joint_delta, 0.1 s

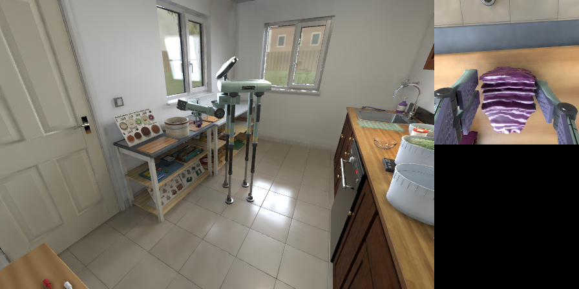R joints -19 106 87 134 71 82 -76, 429 -245 831, -7 6 -100, 62 79 0, 63. Torso joints 605. Base. Camera 383 1782 1467, -7 -91 -41, -100 8 -1

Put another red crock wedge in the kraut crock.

R500500500500500500500476 B500500500
